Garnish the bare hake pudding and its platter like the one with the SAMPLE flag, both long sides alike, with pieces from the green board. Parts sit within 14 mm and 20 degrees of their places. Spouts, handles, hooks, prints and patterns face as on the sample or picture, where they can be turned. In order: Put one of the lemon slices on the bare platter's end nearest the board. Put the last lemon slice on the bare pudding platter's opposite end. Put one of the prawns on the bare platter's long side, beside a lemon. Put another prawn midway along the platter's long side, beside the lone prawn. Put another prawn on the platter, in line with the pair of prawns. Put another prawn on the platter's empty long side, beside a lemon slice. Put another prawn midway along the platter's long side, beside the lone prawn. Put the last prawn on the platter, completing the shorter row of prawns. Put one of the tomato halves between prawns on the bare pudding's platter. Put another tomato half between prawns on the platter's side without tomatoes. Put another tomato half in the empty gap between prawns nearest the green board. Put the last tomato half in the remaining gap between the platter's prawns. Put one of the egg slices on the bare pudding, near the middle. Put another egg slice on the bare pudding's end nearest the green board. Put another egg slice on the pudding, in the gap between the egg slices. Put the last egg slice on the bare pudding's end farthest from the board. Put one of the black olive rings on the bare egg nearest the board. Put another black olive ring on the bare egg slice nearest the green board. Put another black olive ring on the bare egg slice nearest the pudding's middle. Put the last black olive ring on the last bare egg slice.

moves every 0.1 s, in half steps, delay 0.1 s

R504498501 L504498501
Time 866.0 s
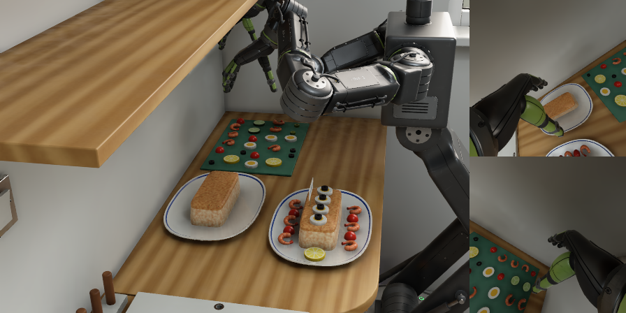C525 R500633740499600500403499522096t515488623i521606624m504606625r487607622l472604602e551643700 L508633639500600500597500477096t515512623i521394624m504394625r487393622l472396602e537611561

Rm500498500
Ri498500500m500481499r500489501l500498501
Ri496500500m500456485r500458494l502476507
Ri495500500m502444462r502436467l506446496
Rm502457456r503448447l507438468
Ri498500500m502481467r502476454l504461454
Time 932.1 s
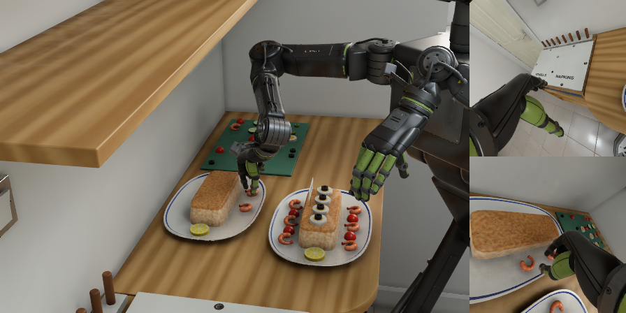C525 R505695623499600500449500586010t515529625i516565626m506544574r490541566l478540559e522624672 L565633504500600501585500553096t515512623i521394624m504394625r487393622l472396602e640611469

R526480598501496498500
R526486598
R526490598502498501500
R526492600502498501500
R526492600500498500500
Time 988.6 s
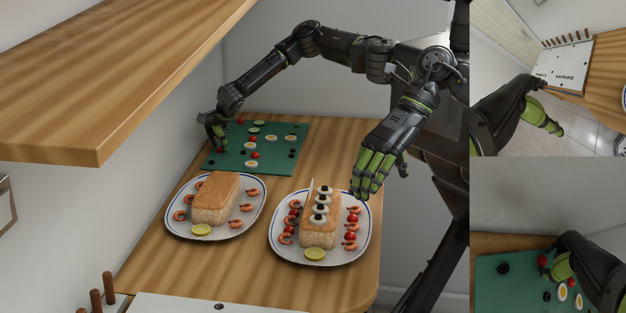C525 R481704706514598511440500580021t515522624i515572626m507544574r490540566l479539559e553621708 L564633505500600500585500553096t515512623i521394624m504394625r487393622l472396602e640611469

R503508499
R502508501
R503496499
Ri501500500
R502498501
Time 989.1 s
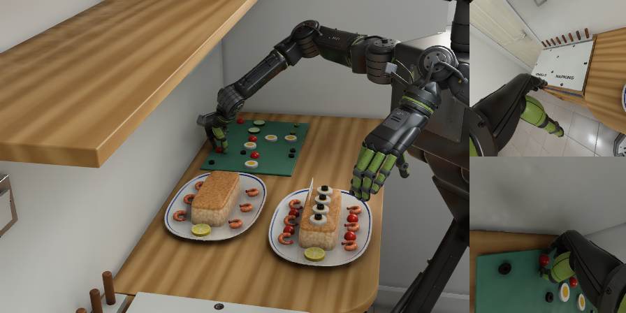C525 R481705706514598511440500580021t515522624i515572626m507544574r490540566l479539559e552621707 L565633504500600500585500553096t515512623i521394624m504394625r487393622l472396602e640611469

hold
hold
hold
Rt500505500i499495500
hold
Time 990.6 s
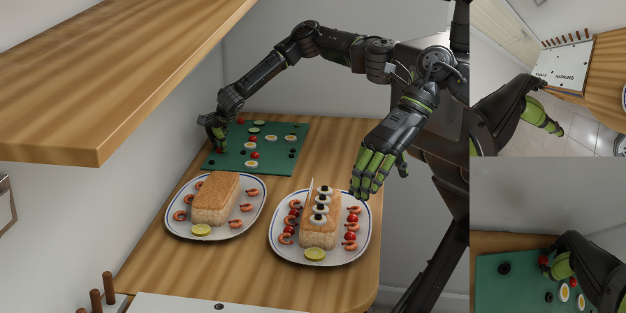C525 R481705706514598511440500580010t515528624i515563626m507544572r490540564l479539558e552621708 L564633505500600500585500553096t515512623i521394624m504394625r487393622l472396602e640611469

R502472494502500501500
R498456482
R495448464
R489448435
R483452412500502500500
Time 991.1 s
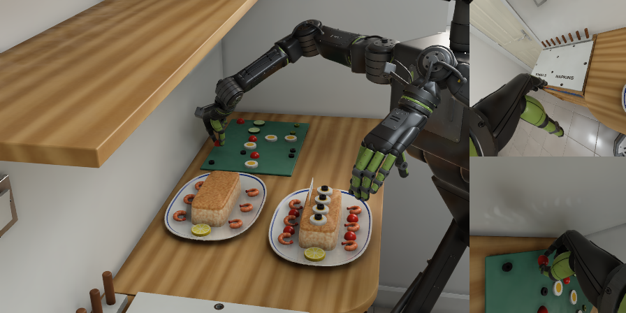C525 R480696701513598512440499580010t515528624i516563626m507544571r490541563l478540557e553621708 L565633505500600500585500553096t515512623i521394624m504394625r487393622l472396602e640611469

R482458403
R482466403
R481474400
R481480398
R482486397
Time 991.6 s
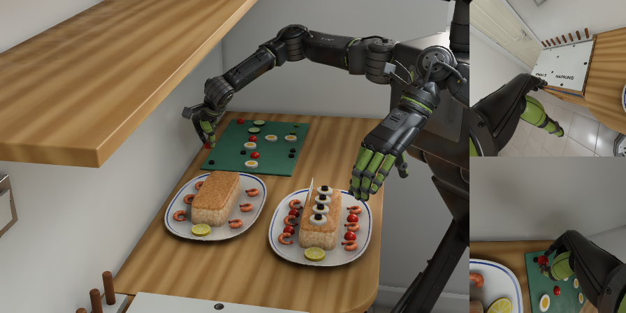C525 R474687675514598512440499580010t515528624i516563626m507544571r490541563l478540557e541621699 L564633505500600500585500553096t515512623i521394624m504394625r487393622l472396602e640611469

R481490398500502500500e442498433
R481496398e443496424
R480496398
R482498397
R481500398
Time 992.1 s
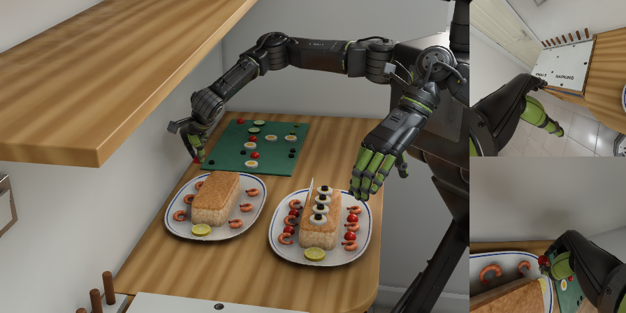C525 R468686647514598512441499581010t515528624i516563626m507544571r490541563l478540557e526621680 L564633505500600500585500553096t515512623i521394624m504394625r487393622l472396602e640611469

R483504399
R483504401499502502500
R485508413
R487510428e485506423
R492508448
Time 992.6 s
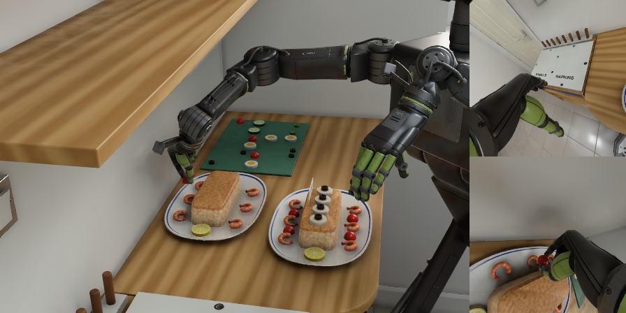C525 R462688621514598511442499581010t515528624i516563626m507544571r490541563l478540557e517624657 L564633504500600500585500553096t515512623i521394624m504394625r487393622l472396602e640611469

R496502466
R499500487
R501498498
hold
hold
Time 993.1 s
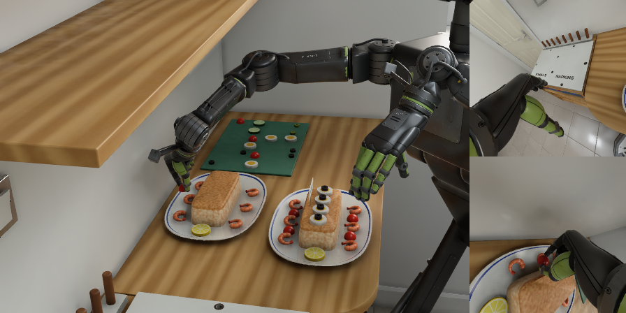C525 R461689615514598511442499581010t515528624i516563626m507544571r490541563l478540557e515625648 L565633504500600500585500553096t515512623i521394624m504394625r487393622l472396602e640611469

hold
hold
R501498503
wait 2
Rt501504500r500500499
hold
R502498501
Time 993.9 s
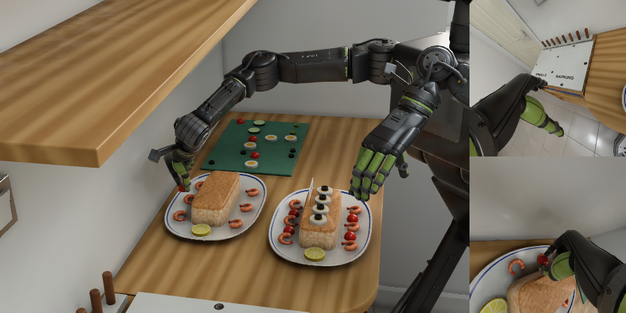C525 R461689615514598511442499581010t515528625i516563626m507544571r490541563l478540557e515625649 L565633504500600500585500553096t515512623i521394624m504394625r487393622l472396602e640611469

R502514501
R502538501500502500500
R503554499
R503560499
R504548501
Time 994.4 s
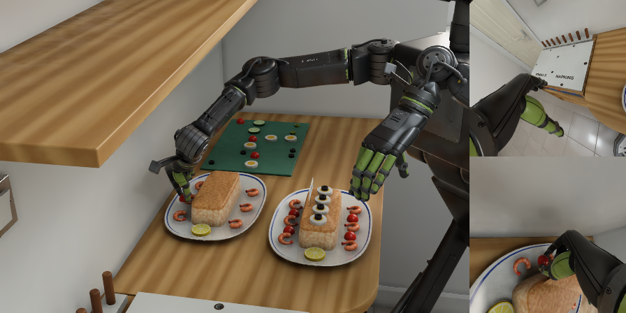C525 R461698615514598511442499582010t515528625i516562626m507544571r490541562l478540557e516629647 L565633504500600500585500553096t515512623i521394624m504394625r487393622l472396602e640611469

R504530501
R502514501
R502508501
hold
hold
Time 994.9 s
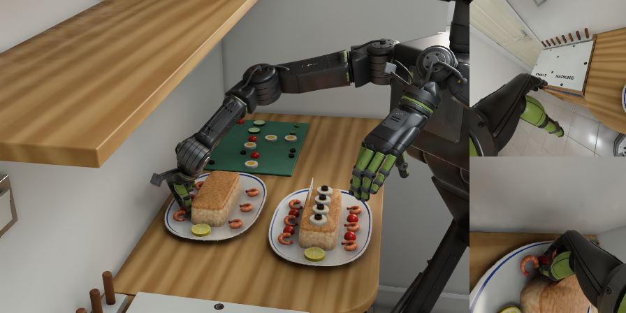C525 R461705615514598511442499582010t515528625i516563626m507544571r490541562l478540557e516633645 L565633504500600500585500553096t515512623i521394624m504394625r487393622l472396602e640611469

Ri500497499
Rt501502500i500499500
Rt500499500i500501500
Rt500497500i500503500
Rt500495500i500504500
Rt500494499i499507499m500500501r500500501l500500501
Ri500504499m500500502r500500502
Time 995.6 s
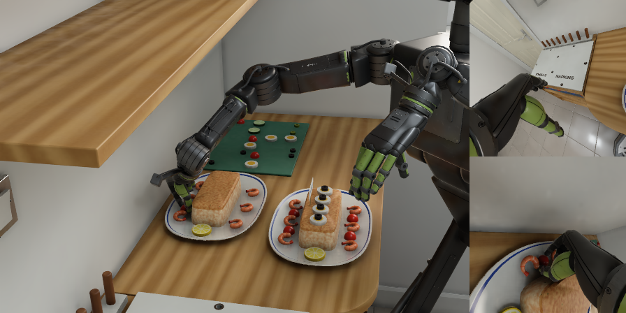C525 R461705615514598511442499582014t515526625i515566626m507544571r490541562l478540557e516633645 L565633504500600500585500553096t515512623i521394624m504394625r487393622l472396602e640611469

Rl500500502
R502496501t501500500m500500502r500500502
R502484501
R502466501t500503500m500500502r500500502
R502444501r500499501l501499501e495468507
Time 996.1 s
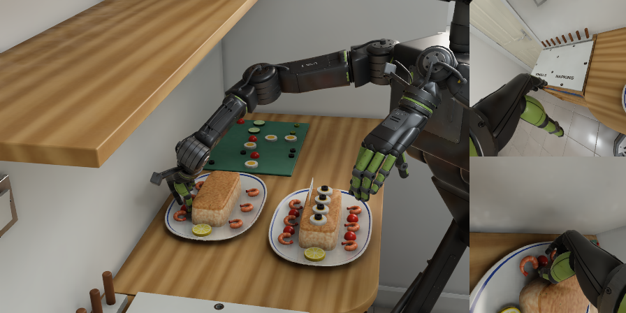C525 R461703615514598511442499582019t515522624i515569625m507544573r490541565l478540559e516633645 L565633504500600500585500553096t515512623i521394624m504394625r487393622l472396602e640611469

R505426504
R517424524497502503500
R532438551495504507500
R544462575495504509500
R550484586495504509500
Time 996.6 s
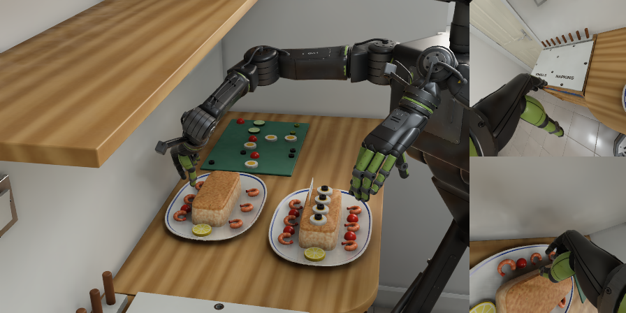C525 R465686622510599508444499583017t515524624i515569625m507544574r490540566l479539560e517624656 L565633504500600501585500553096t515512623i521394624m504394625r487393622l472396602e640611469

R555496590495504507500
R555498590495504507500e544490596
R554496587493504506500
R554496587493504506500
R555498590495504509500
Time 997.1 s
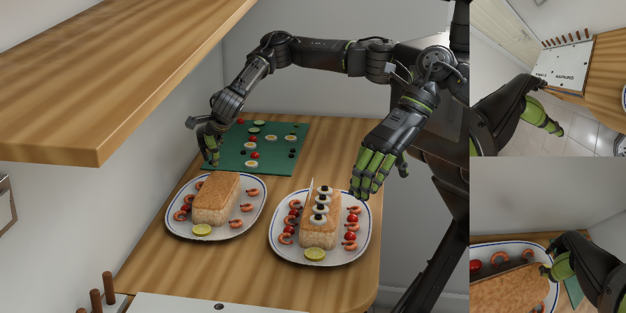C525 R479685646503600503447499585017t515524624i515569625m507544574r490540566l479539560e528622685 L564633505500600500585500553096t515512623i521394624m504394625r487393622l472396602e640611469

R555496590496504509500
R556496588495504507500
R554496587495504507500
R554500587495504509500
R554506587495504509500
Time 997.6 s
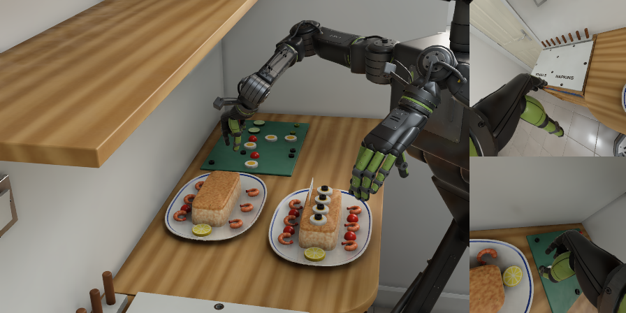C525 R494685670495600498450499587017t515524624i515569625m507544574r490540566l479539560e551620707 L565633505500600500585500553096t515512623i521394624m504394625r487393622l472396602e640611469

R555518586496504509500e600492545
R551532580497504507500e593494536
R544544569495502507500
R537548555495502507500
R527542541498502506500
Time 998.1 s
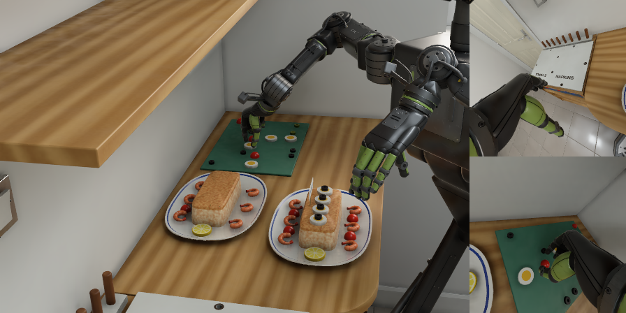C525 R506694691487599494453499588017t515524624i515569625m507544574r490540566l479539560e576618717 L565633505500600500585500553096t515512623i521394624m504394625r487393622l472396602e640611469

R518528526499502504500
R510516513499502502500
hold
hold
R500496500
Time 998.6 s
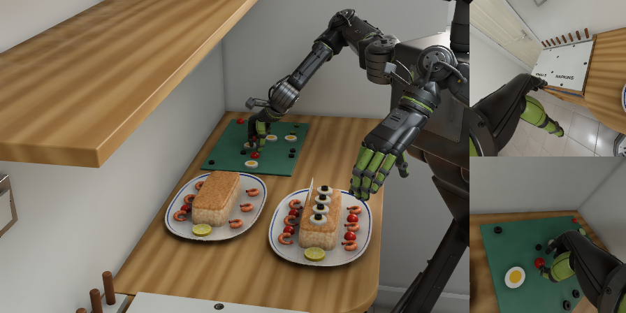C525 R509700695485599493454499589017t515524624i515569625m507544574r490540566l479539560e581616718 L565633505500600500585500553096t515512623i521394624m504394625r487393622l472396602e640611469

Rt500497500i499502500
R501500498
R501506496i500502500
R500508496
R500508496
R501508496
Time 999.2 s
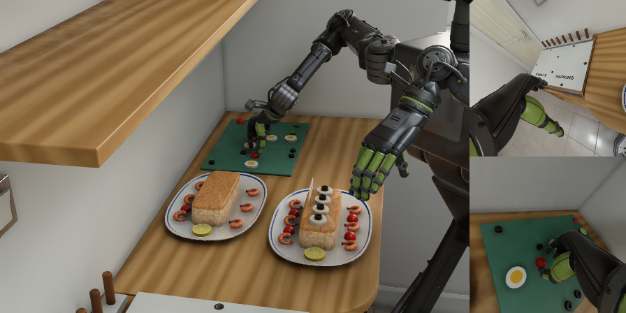C525 R509702695485599493454499589021t515522624i515572625m507544574r490540566l479539560e580617718 L565633505500600500585500553096t515512623i521394624m504394625r487393622l472396602e640611469

R501510498
R503510499
R503508499
R503508499
R500508500
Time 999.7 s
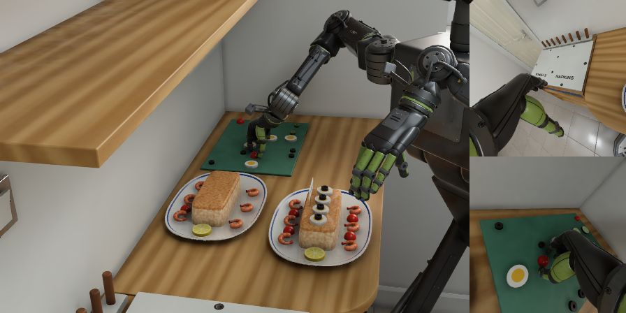C525 R509705695485599493454499589021t515522624i515572625m507544574r490540566l479539560e578617718 L565633505500600500585500553096t515512623i521394624m504394625r487393622l472396602e640611469

R500508500
R503498499
hold
hold
hold
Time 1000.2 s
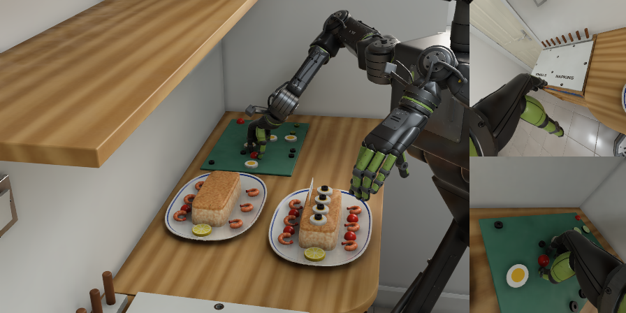C525 R509706695485599493454499589021t515521624i515572625m507544574r490540566l479539560e577617718 L565633505500600500585500553096t515512623i521394624m504394625r487393622l472396602e640611469

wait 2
Rt501502500i500499500
R501498498t501505500i500496500
hold
Rt500504500i500496500
Rt500503500i500496500
Rt500503500i500496500
Rt500503500i500496500
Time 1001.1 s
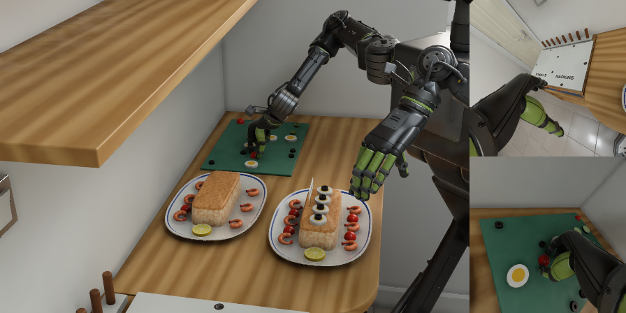C525 R509706695485599493454499589014t515526624i515567625m507544574r490540566l479539560e577617718 L565633505500600500585500553096t515512623i521394624m504394625r487393622l472396602e640611469

Rt500504500i500496500
Rt499500500i499500500
Rt500502499i500498499m500500498r500501499l500500499
Rm500500497r500501498l500500498
Rt500504499i501496499
Rm500499498r500500498l500501498
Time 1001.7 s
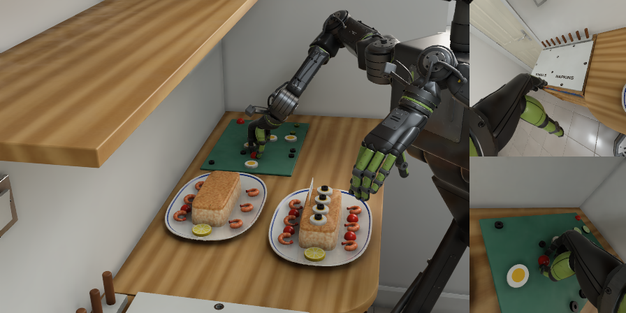C525 R509706695485599493454499589011t515528624i515564625m507544573r490541565l479539559e577617718 L565633505500600500585500553096t515512623i521394624m504394625r487393622l472396602e640611469

R501490498i500497500r500500498
R501480498t500503500
R501464492m499500499
R501450481
R498442454
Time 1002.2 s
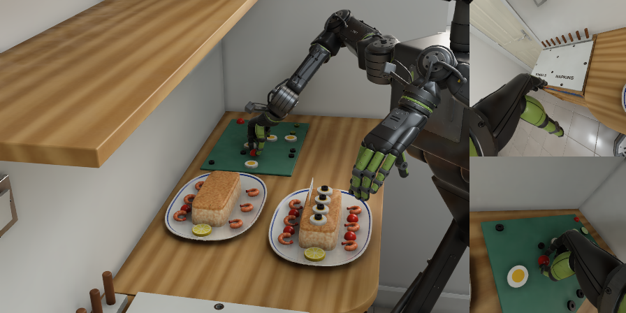C525 R509702694485599493454499589010t515528624i515564626m507543571r490541563l478540557e579617718 L565633505500600500585500553096t515512623i521394624m504394625r487393622l472396602e640611469

R497440426500502500500
R495448408
R495460402500502500500
R494472399
R493480396499502502500
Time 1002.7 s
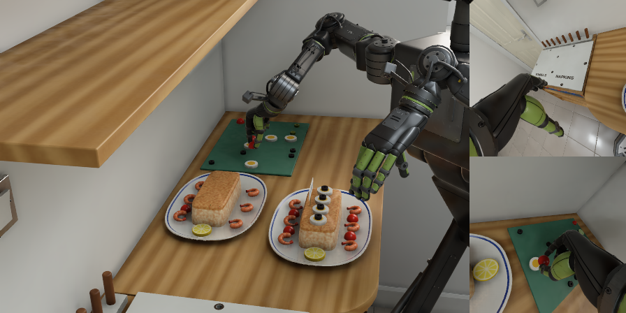C525 R508688675484599493455499589010t515528624i515564626m506544570r490541563l478540557e569618715 L565633505500600500585500553096t515512623i521394624m504394625r487393622l472396602e640611469

R494490395
R496496393500502500500
R496500393
R496504395500502500500e406510410
R497506402e420504409
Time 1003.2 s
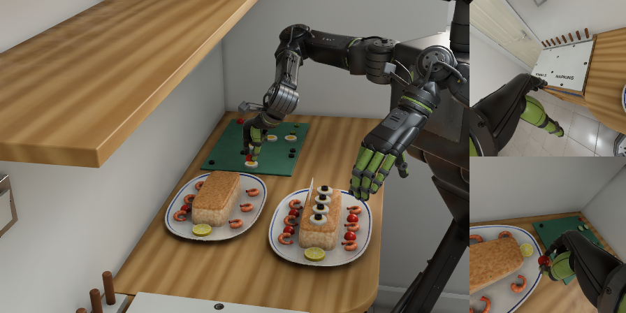C525 R505686647484598493457499590010t515528624i515564626m506544570r490541563l478540557e540622699 L564633505500600500585500553096t515512623i521394624m504394625r487393622l472396602e640611469

R498508416
R499510435
R499508452
R501504475
R501500492498500499500
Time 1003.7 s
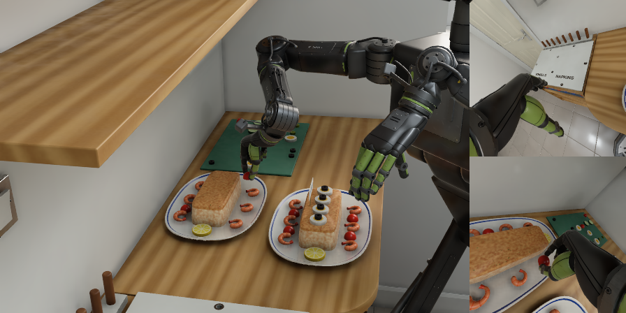C525 R504688626484598494457499590010t515528624i515564626m506544570r490541563l478540557e525624679 L565633504500600500585500553096t515512623i521394624m504394625r487393622l472396602e640611469

hold
hold
R504520501500498500500
R506544500
R506558500500498500500
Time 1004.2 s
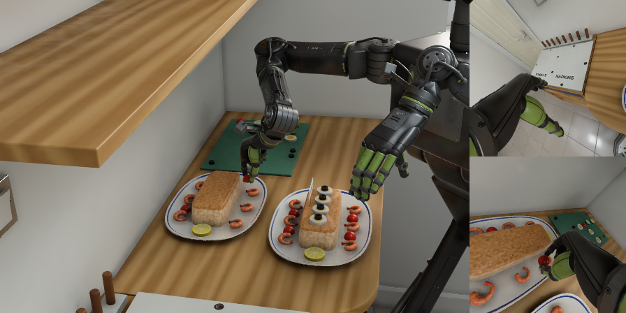C525 R504690625484598493457500590010t515528624i515564626m506544570r490541563l478540557e524625678 L565633505500600500585500553096t515512623i521394624m504394625r487393622l472396602e640611469

R503558499499498502500
R502546501
R503528503e497504492
R502512501e498502495
R502504501e498502493
